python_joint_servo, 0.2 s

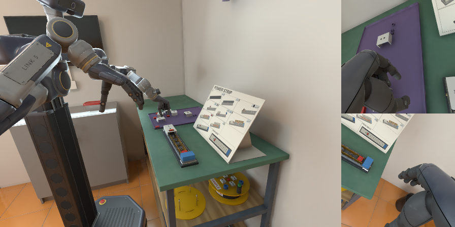R joints 85 81 -42 134 94 -100 35, 321 -260 313, 0 0 -100, 98 17 0, 96, tips 15 -12 123, 21 106 124, 4 106 125, -13 107 122, -28 104 102. L joints 68 80 -111 121 32 -80 105, 426 281 92, 5 -6 -100, -78 -63 0, 20, tips 15 -22 124, 16 -71 126, 6 -44 74, -10 -40 66, -22 -39 59. Torso joints 559. Base. Camera 484 -765 454, -2 95 -33, 100 0 -6
right.servo_j([1.483, 1.416, -0.740, 2.343, 1.648, -1.752, 0.612])
right.gripper.move(0.096)
right.move_thumb(0.015, -0.012, 0.123)
right.move_index(0.021, 0.106, 0.124)
right.move_middle(0.004, 0.106, 0.125)
right.move_ring(-0.013, 0.107, 0.122)
right.move_little(-0.028, 0.104, 0.102)
left.servo_j([1.192, 1.396, -1.942, 2.120, 0.557, -1.398, 1.838])
left.gripper.move(0.020)
left.move_thumb(0.015, -0.022, 0.124)
left.move_index(0.016, -0.071, 0.126)
left.move_middle(0.006, -0.044, 0.074)
left.move_ring(-0.010, -0.040, 0.066)
left.move_little(-0.022, -0.039, 0.059)
torso.move(0.559)
base.move(0.000, 0.000, 0.000)

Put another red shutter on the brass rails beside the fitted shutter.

right.servo_j([1.482, 1.418, -0.739, 2.342, 1.649, -1.752, 0.612])
left.servo_j([1.355, 1.449, -1.967, 2.116, 0.578, -1.301, 1.767])
left.move_thumb(0.015, -0.023, 0.124)
left.move_index(0.016, -0.070, 0.126)
left.move_middle(0.006, -0.044, 0.073)
left.move_little(-0.021, -0.039, 0.059)
